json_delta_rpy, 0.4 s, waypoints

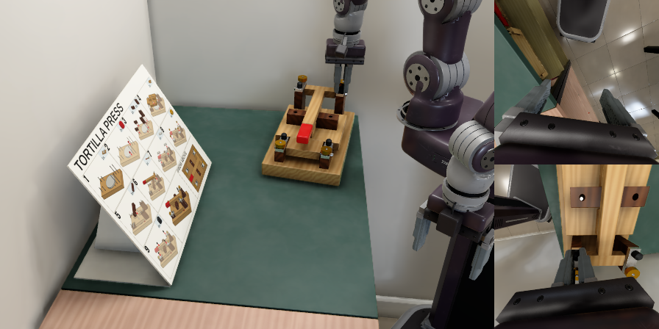R -7 -457 1000, 0 0 -100, 60 -80 0, 13. L 349 15 955, 0 0 -100, 0 100 0, 94. Base. Camera 1078 224 1602, -60 -57 -56, -68 73 -1

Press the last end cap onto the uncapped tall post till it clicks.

{"right": {"position": {"x": 0.5, "y": 2.3, "z": -17.9}, "rotation": {"roll": 0.2, "pitch": -0.1, "yaw": 0.0}, "grip": 0.00}, "left": {"position": {"x": 0.3, "y": 0.7, "z": -0.1}}}
